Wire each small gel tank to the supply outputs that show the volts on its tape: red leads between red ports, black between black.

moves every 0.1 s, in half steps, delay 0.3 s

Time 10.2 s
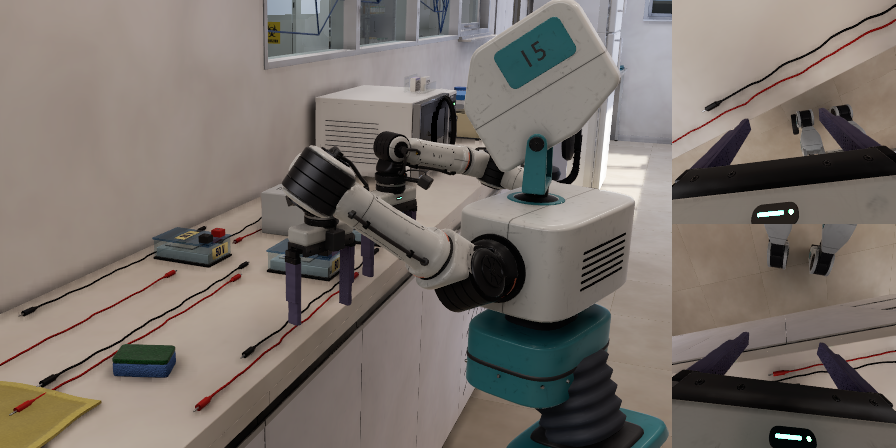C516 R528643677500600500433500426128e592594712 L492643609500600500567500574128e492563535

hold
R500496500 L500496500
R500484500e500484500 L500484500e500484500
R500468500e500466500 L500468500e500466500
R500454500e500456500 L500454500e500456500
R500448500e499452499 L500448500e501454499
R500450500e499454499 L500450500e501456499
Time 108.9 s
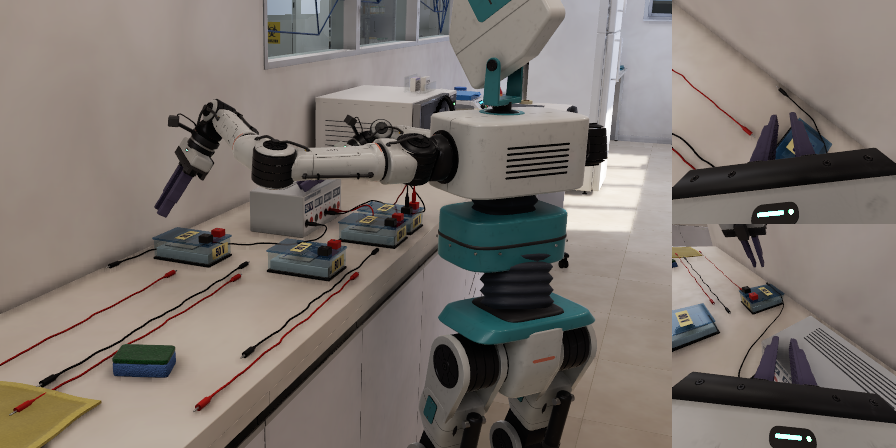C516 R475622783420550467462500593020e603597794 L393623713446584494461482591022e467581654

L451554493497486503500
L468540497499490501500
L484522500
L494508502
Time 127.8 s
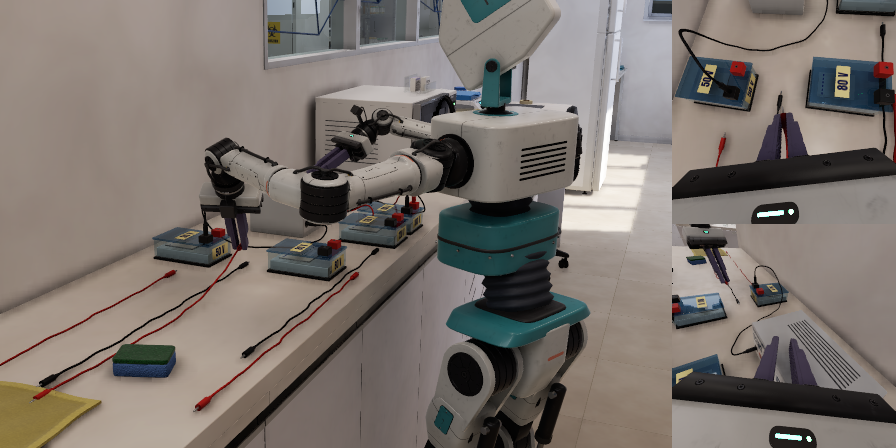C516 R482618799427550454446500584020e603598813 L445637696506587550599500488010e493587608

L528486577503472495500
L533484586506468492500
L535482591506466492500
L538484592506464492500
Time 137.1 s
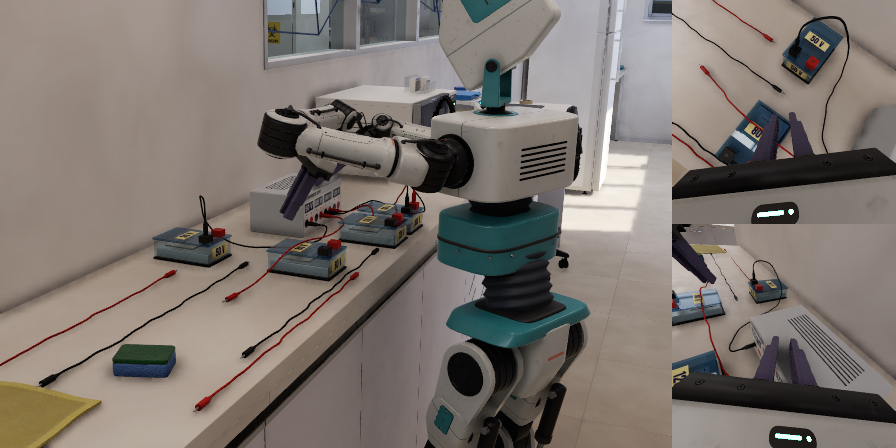C516 R482623800427550454447500585020e604600813 L468626716454588494463486592020e472566650

L461520404493472498500
L461522404493474498500
L462524406492474499500
L462526406492474499500
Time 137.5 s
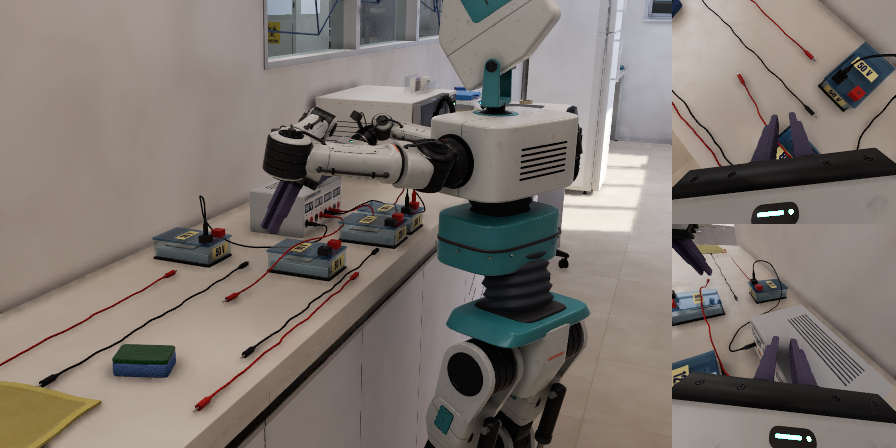C516 R482623800427550454447500585020e604600813 L459629694457588481445491583020e476574633

L465528409493474498500
L467526414493476498500
L474522435494482500500
L483514456496488501500
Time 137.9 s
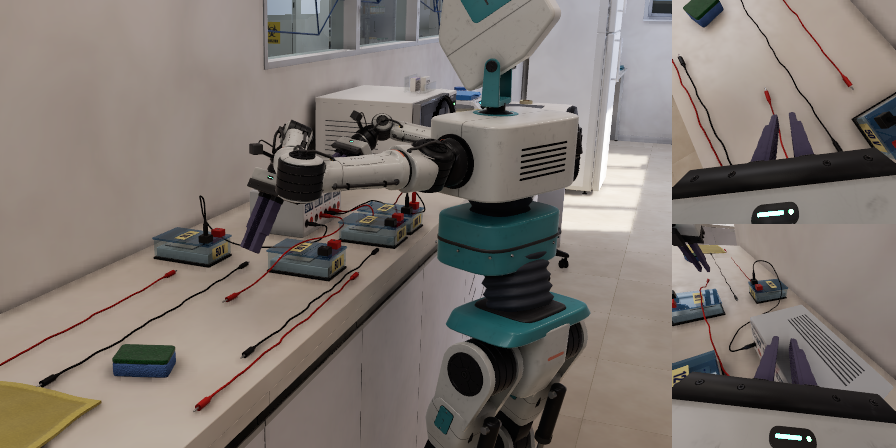C516 R482623800427550454447500585020e604600813 L451634673464588468429497571020e482581620

L490508477497494500500
L495504491
L499500499500498500500
L501500499
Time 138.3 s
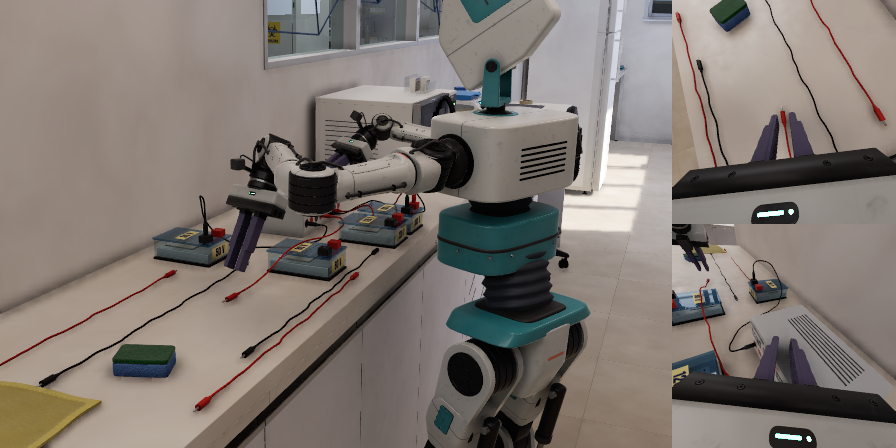C516 R482623800427550454447500585020e604600813 L445639658470587460420500560020e488585613

L500500500
hold
hold
hold
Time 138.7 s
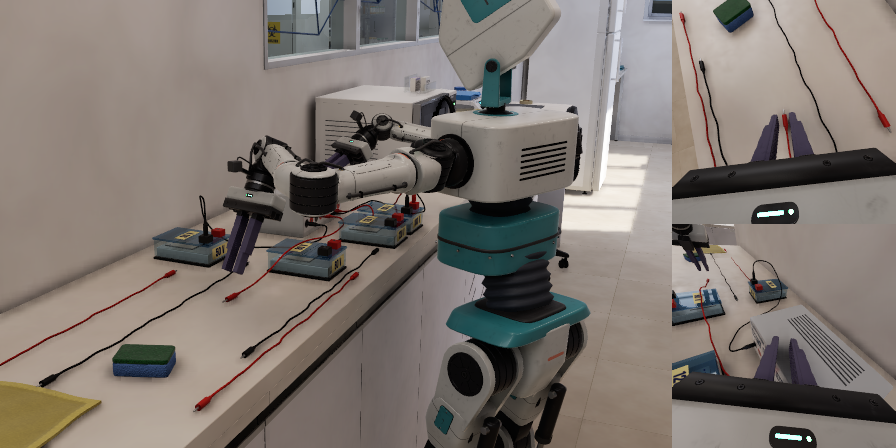C516 R482623800427550454447500585020e604600813 L444639657471587459419500558020e488585613

L499516499506500498500
L499534496510500494500e515514487
L500544494512498492500e516516485
L499544499510498494500e512512489
L500542500
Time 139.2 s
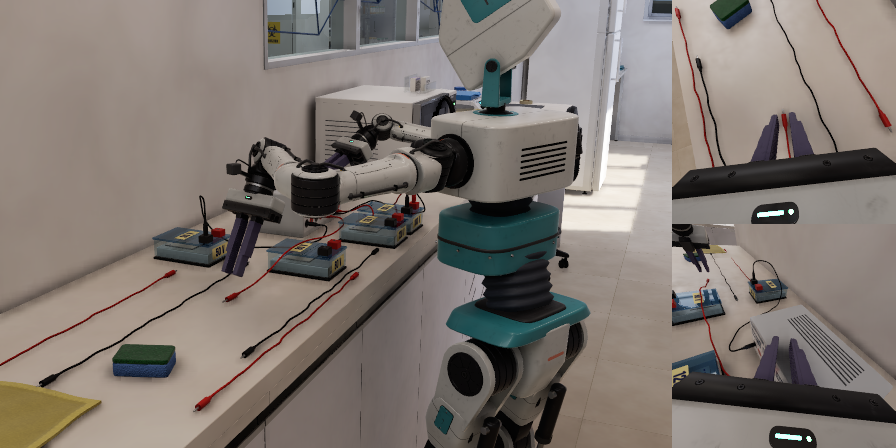C516 R482623800427550454447500585020e604600813 L444642656473588462419500558020e488585612

L500536500
L500520500
hold
hold
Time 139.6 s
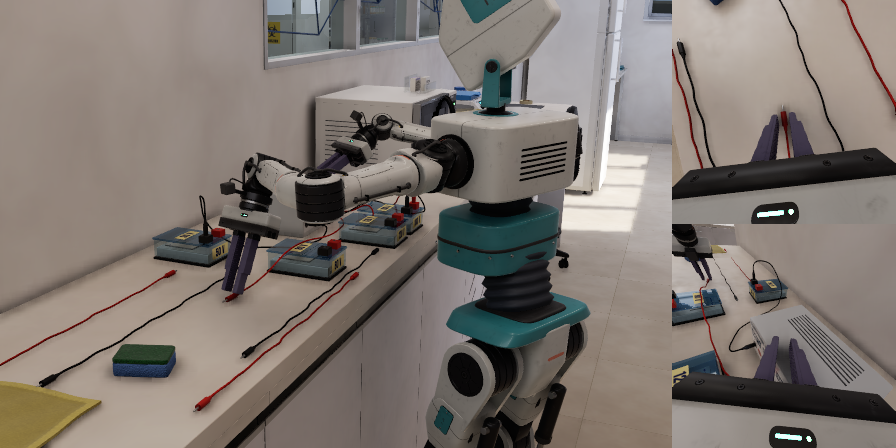C516 R482623800427550454447500585020e604600813 L444651656476591466418500557020e491588610

L500500500501500499480
hold
hold
hold
hold
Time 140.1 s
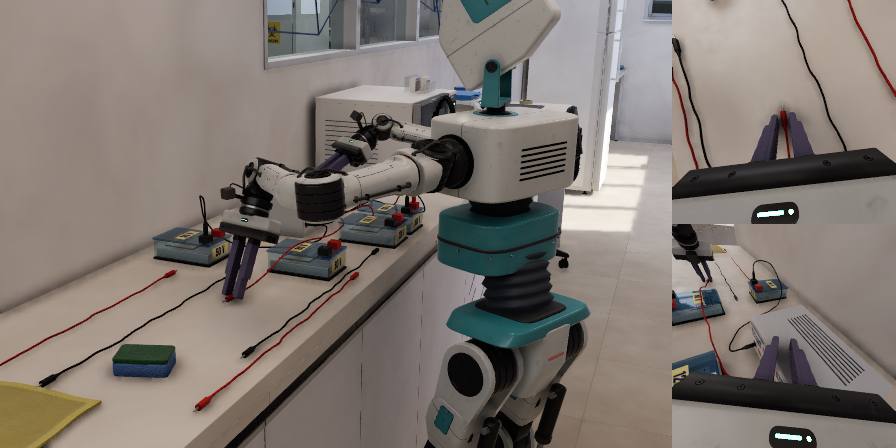C516 R482623800427550454447500585020e604600813 L444653656477591467418500557020e491588610

hold
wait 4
L512484505506500498500
L526466512513496494500
L540450518519494491500
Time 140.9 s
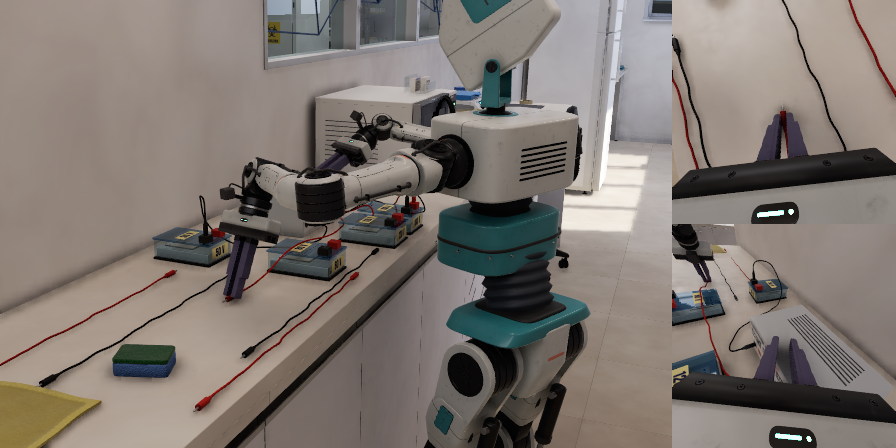C516 R482623800427550454447500585020e604600813 L444653656477591467418500557010e491588610

L549440526525492489500
L557438535531490486500
L561442542531490483500
L559446549531490483500
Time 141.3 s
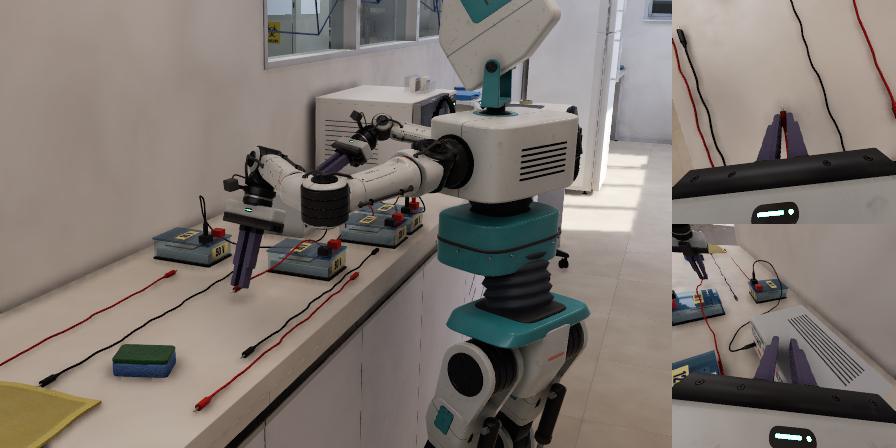C516 R482623800427550454447500585020e604600813 L449646658481595475417498556010e494589607

L560452556531490486500e506494495
L561460563532490485500e506496495
L561466569531490483500e500500500
L559470576532490485500e500504500
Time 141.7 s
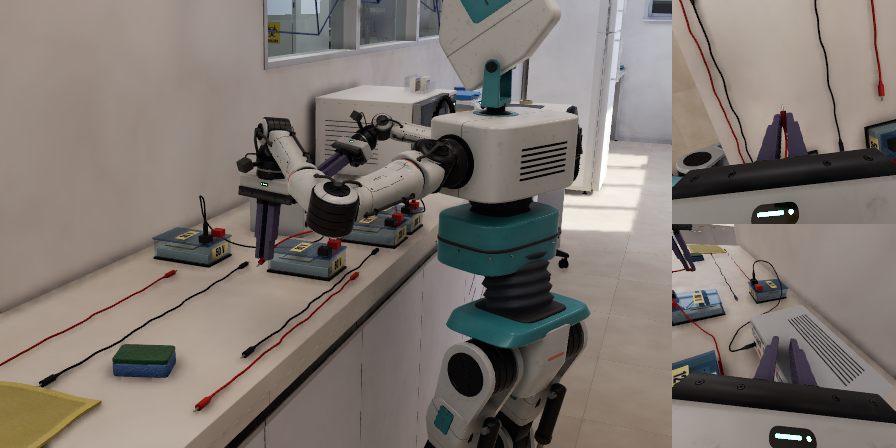C516 R482623800427550454447500585020e604600813 L462633667492600497413495548010e497592605

L562472579532492485500e500508500
L562472579534490484500
L559474579534490484500
L559476579533490486500
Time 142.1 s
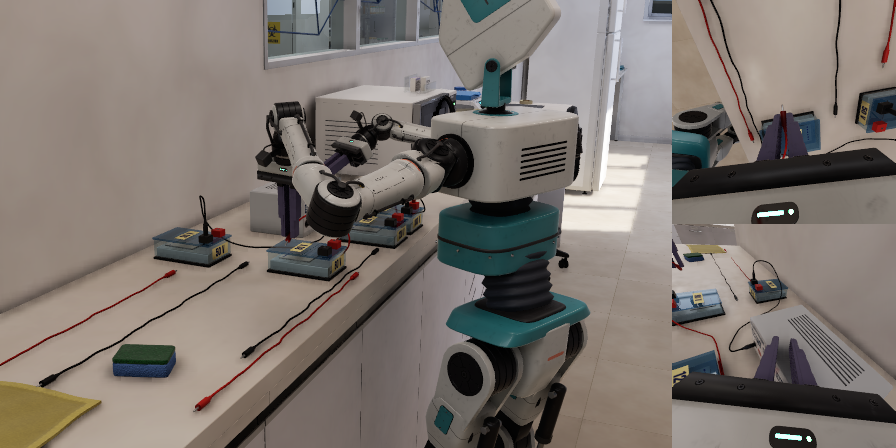C516 R482623800427550454447500585020e604600813 L475625682502598520409494540010e497591605

L560474577533490486500
L558474572532490485500e507516496
L551476561532492485500
L537480536532500485500
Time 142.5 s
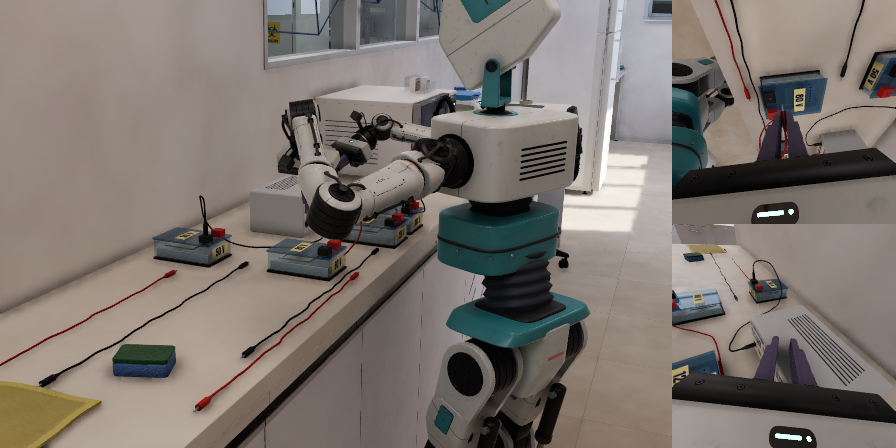C516 R482623800427550454447500585020e604600813 L489619699510590543405495532010e498592605

L521484508531510486500
L510490491526518487500
L505492485525522489500
L503494482523522490500
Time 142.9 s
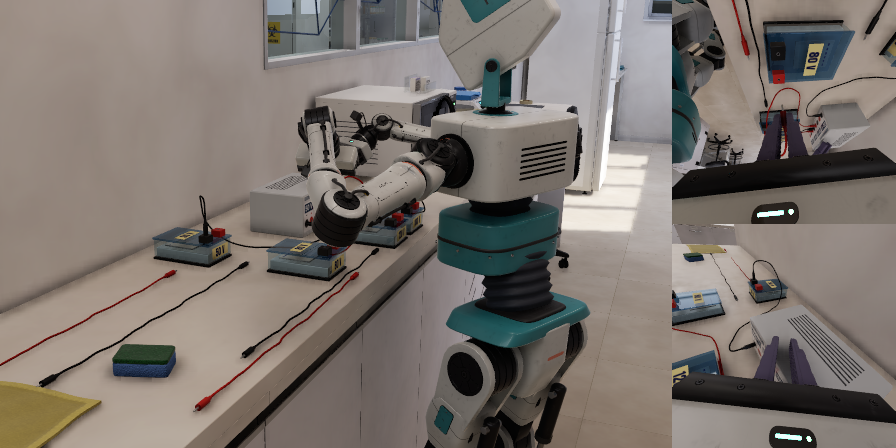C516 R482623800427550454447500585020e604600813 L500614712516576563404499527010e501596603

L500494479522520491500
L501496480517518493500
L500498484513512494500e508518503
L499498493506506498500
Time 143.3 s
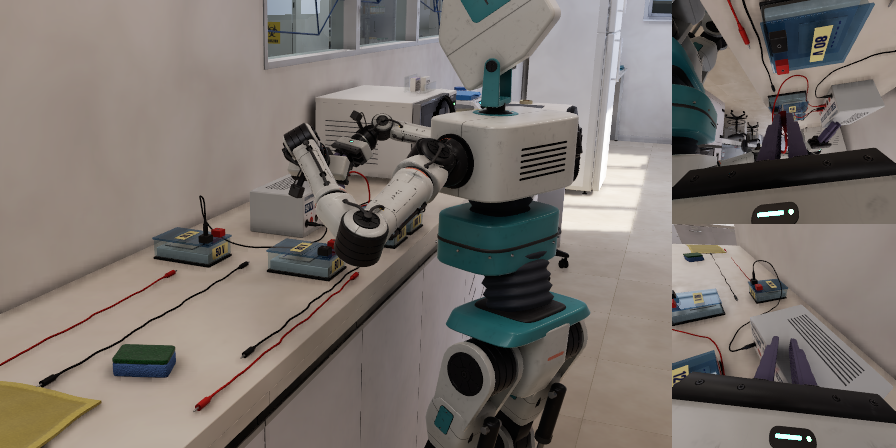C516 R482623800427550454447500585020e604600813 L502612709533560573409500541010e510604599

L500500497501502499500
hold
hold
hold
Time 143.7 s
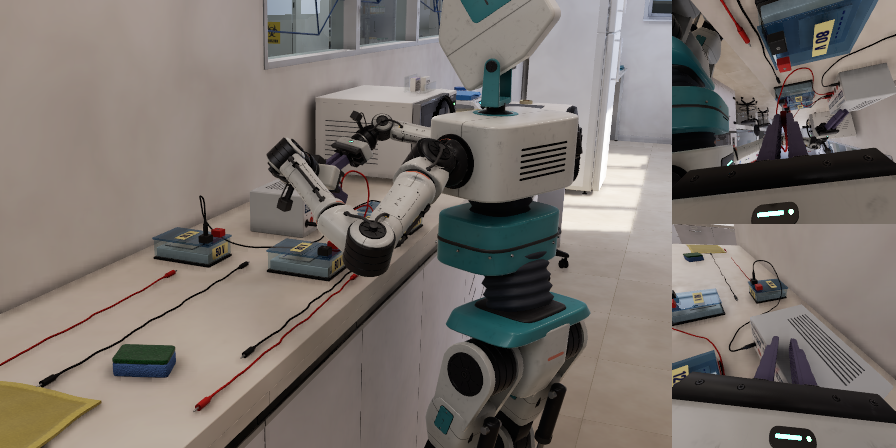C516 R482623800427550454447500585020e604600813 L502611706543550575413500549010e513607599

L507498486502500493500
L515496471505498485500
L523496456507498475500
L528494444509498468500e567532489
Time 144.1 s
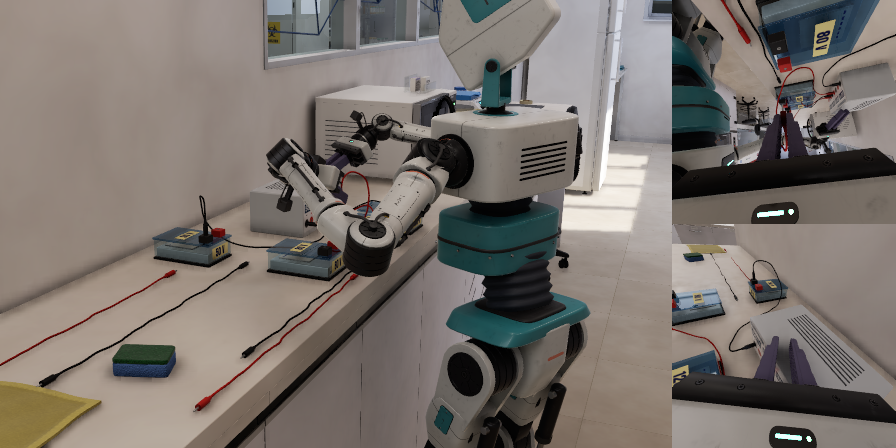C516 R482623800427550454447500585020e604600813 L502611705543550575413500550010e513607599

L531494438511496467500e578534492
L534494438509496465500e580526494
L533496441511496464500e575516495
L528504454509498468500e563496490
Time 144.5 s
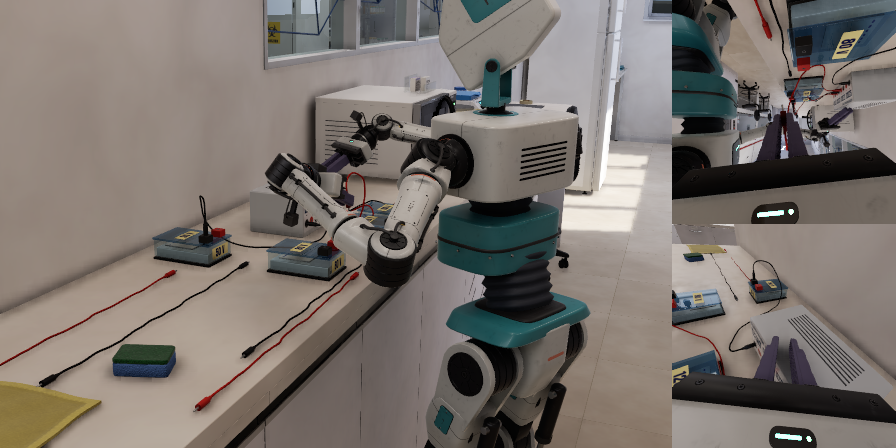C516 R482623800427550454447500585020e604600813 L506610696549538578413513548010e525613596

L515526492500502494500e522478489
L498548534491504524500
L474550558489506536500
L453542568489504536500e416492510
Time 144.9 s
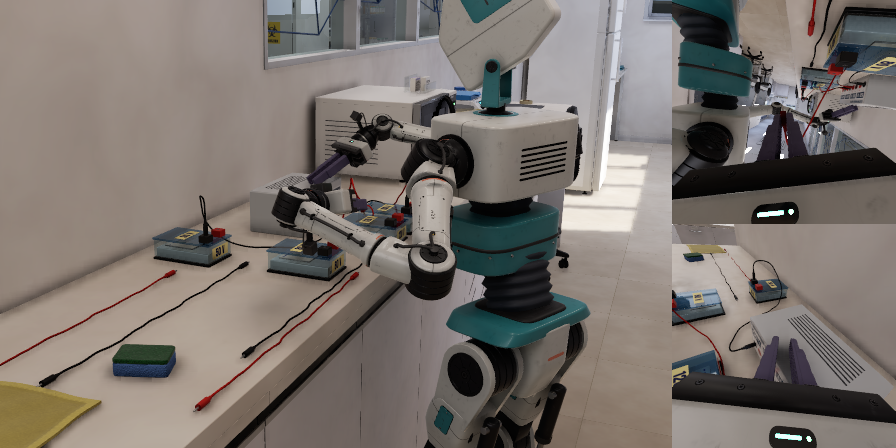C516 R482623800427550454447500585020e604600813 L513610684553518583417531547010e542616594

L445538570489502536500e411488514
L446534566491502535500e415480516
L456526553493502528500e433478514
L467518538494500521500e455484513
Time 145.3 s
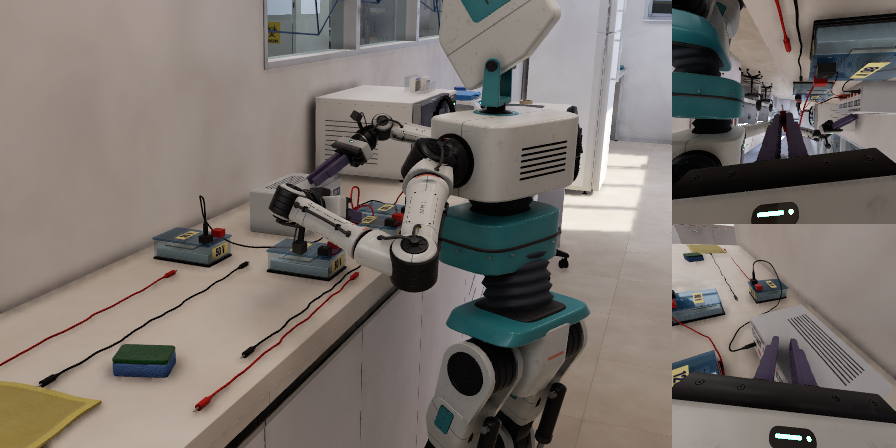C516 R482623800427550454447500585020e604600813 L508620694551534579414516549010e530613595

L482510519e480492507
L494504505
hold
L500498500
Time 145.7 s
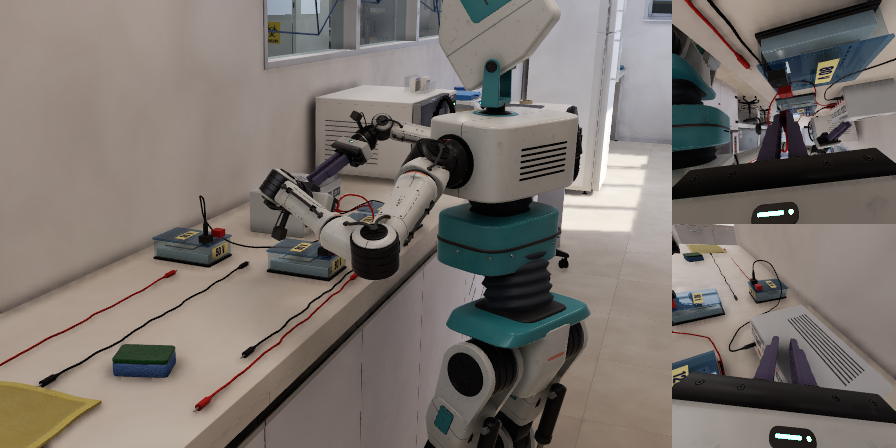C516 R482623800427550454447500585020e604600813 L499626706544549575414501550010e515608598

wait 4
R501498499
hold
R500500500
hold
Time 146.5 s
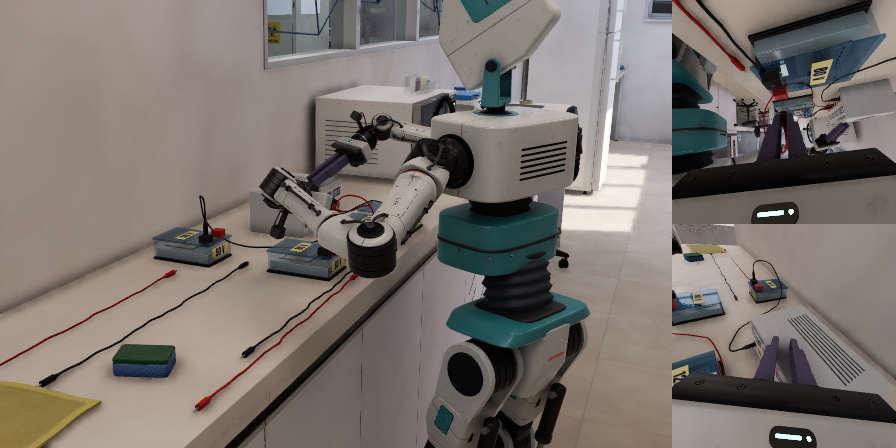C516 R482623800427550454447500585020e604600813 L498626707543550575413500550010e514608598

L500506500
L501518501
L500524500499500501500
L499524499
L499526499
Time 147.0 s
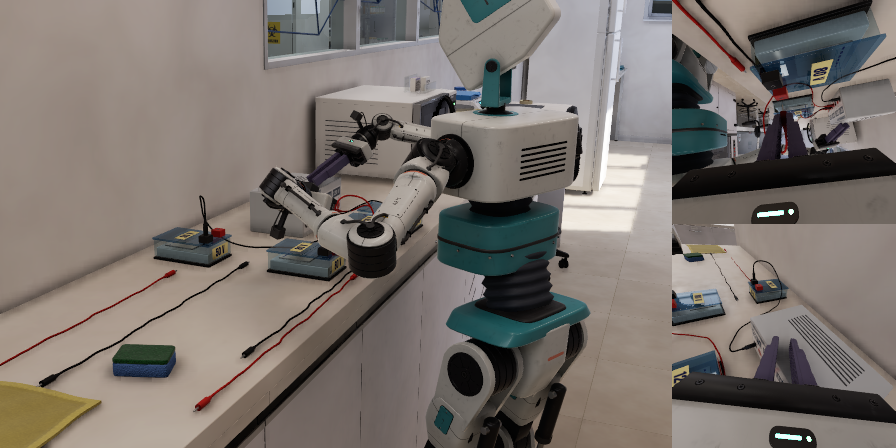C516 R482622800427550454447500585020e604600813 L498627707543550575413500550010e514608598

L499534496496500501500
L498538494494500502500e503504500
L496542493491500502500
L498538494
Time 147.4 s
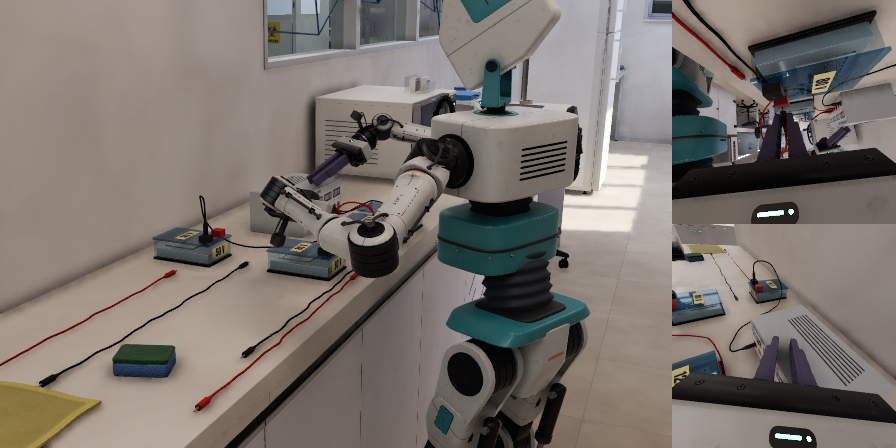C516 R482622800427550454447500585020e604600813 L498631707543550575413499550010e515608598

L500538497
L501528499
L503518500493502504500
L503510500
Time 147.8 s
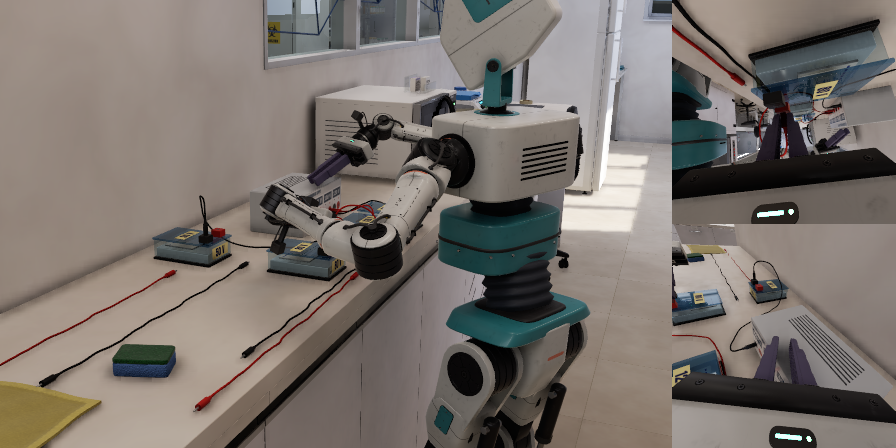C516 R483622800426550454447500585020e604600813 L498634707543548576413499549011e516609598

L501504499494500502500
L501500499496500501500
hold
hold
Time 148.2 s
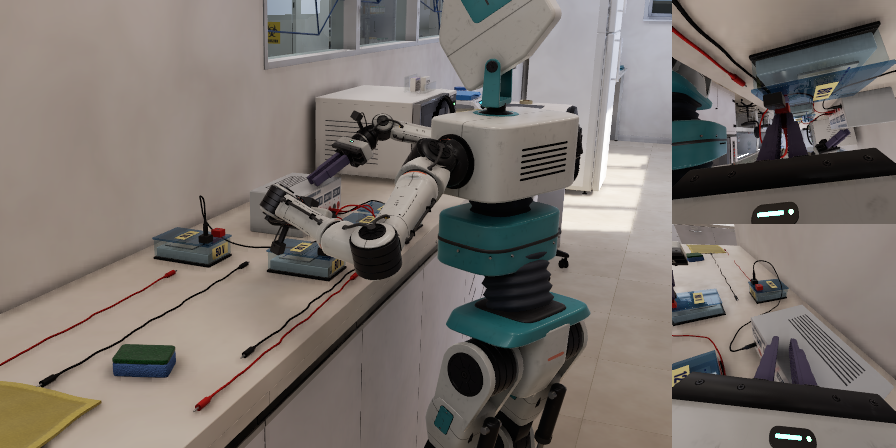C516 R482623800427550454447500585020e604600813 L498634707543549576413499550010e516609598

L501500499500502500510
hold
hold
hold
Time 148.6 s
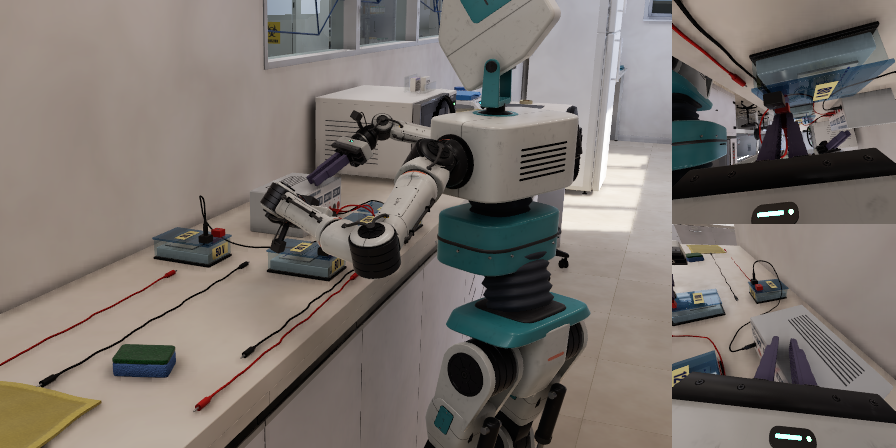C516 R482622800427550454447500585020e604600813 L498634707543551575413500549010e516608598

hold
hold
hold
hold
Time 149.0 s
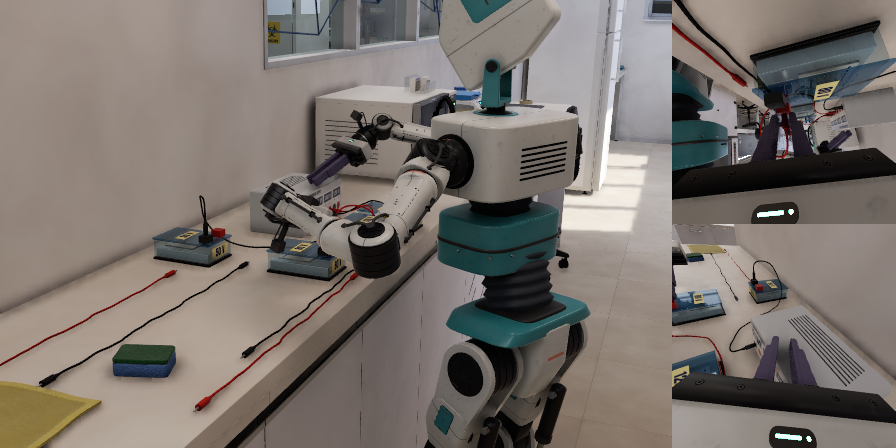C516 R482622800427550454447500585020e604600813 L498634707543550575414500550020e516608598

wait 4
L494488490
L482470471e509506498
L480466465493498504500e506502498
L484478476482496513500
L488488487475494520500
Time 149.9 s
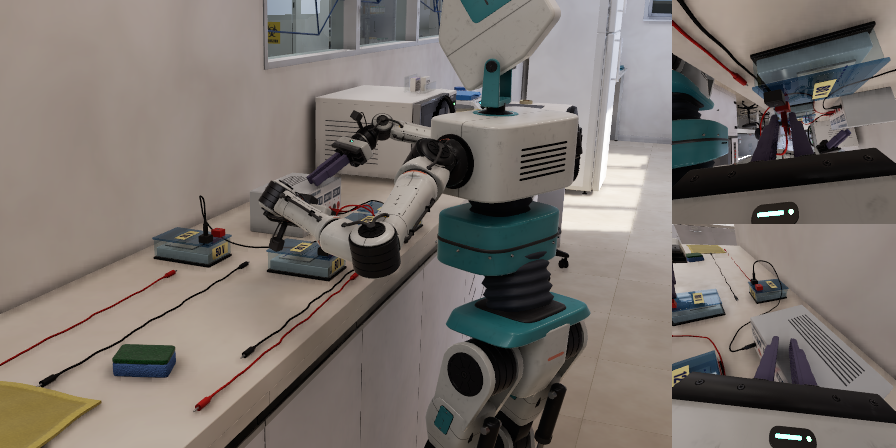C516 R482622800427550454447500585020e604600813 L497632705543551575413500550020e516608598

L487490485472494520500
L483488481472494520500
L476488479472494520500
L469488480472494520500e464476513
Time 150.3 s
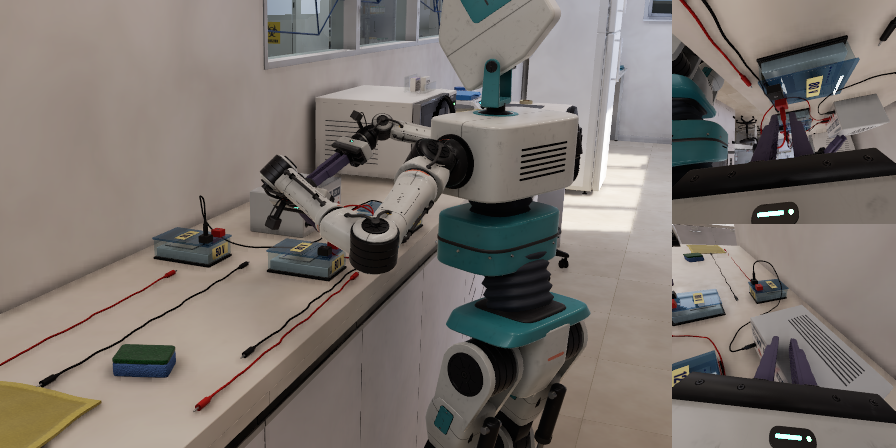C516 R482622800427550454447500585020e604600813 L493627700534565568412497547020e515606597

L461490486472494520500e455474518
L455492494480504523500
L453498504496524525500
L453502510507546529500
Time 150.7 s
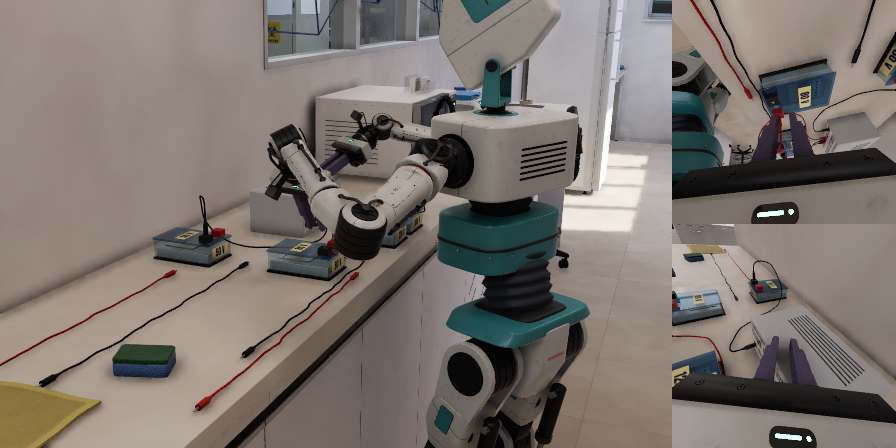C516 R482622800427550454447500585020e604600813 L487625695520582553410494544020e509600599

L451504511511562533500
L452504513512570538500
L454504514512574540500e475490517
L454504514513574542500e475490520
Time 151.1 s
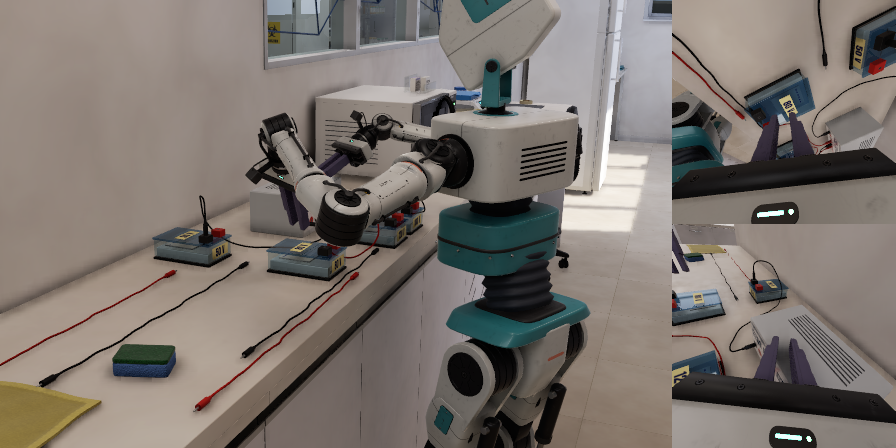C516 R482622800427550454447500585020e604600813 L477624696514587548426477564020e501595602

L451504514513572542500e478484517
L454508514513572542500e478484520
L455510516513574542500
L456514517513574542500
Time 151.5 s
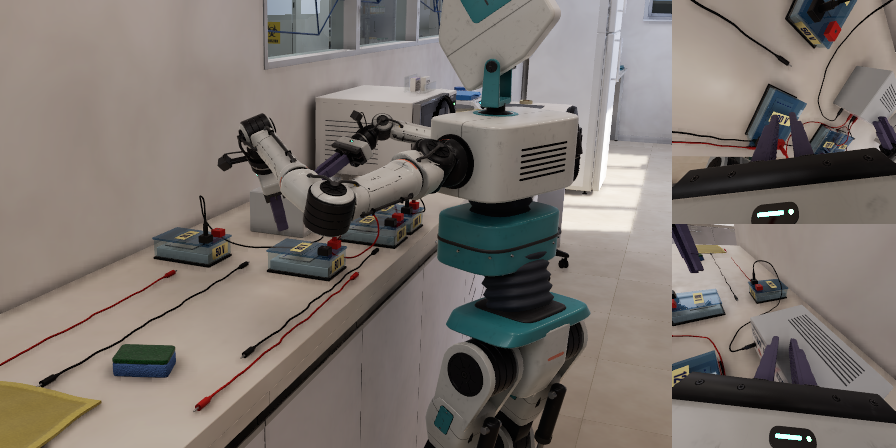C516 R482622800427550454447500585020e604600813 L467625699515587548480455587020e495591607

L458520519513572542500
L461522519513572542500
L463526519512572543500
L468526518512574543500
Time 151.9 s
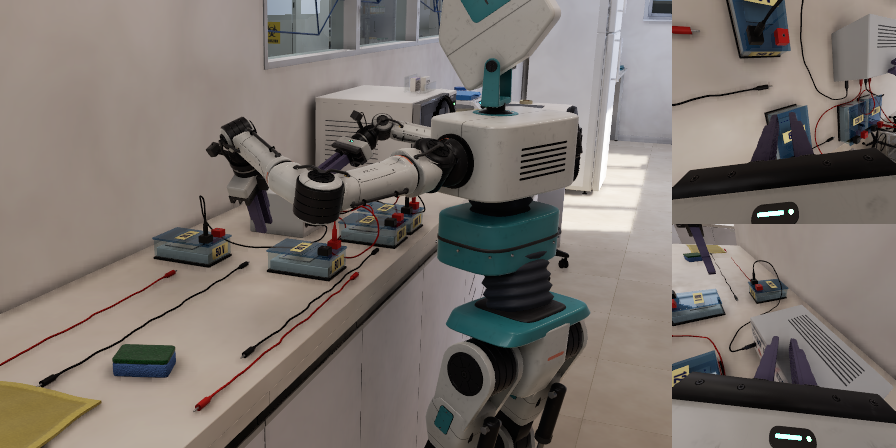C516 R482622800427550454447500585020e604600813 L457628703515586548543450576020e490587611

L472526517513574542500
L478526514512572540500
L482524513513572542500
L487518512512566538500
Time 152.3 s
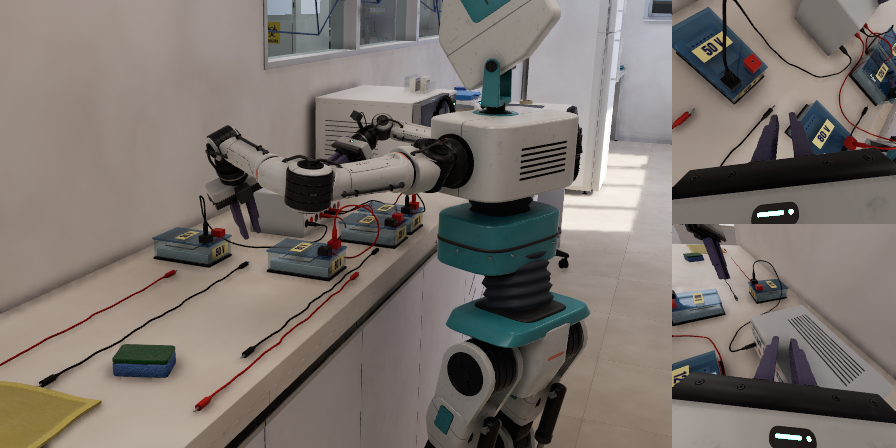C516 R482622800427550454447500585020e604600813 L449633707515587548588466534020e486584616

L490514506508550530500
L494510505506532519500
L497506503504518510500
hold
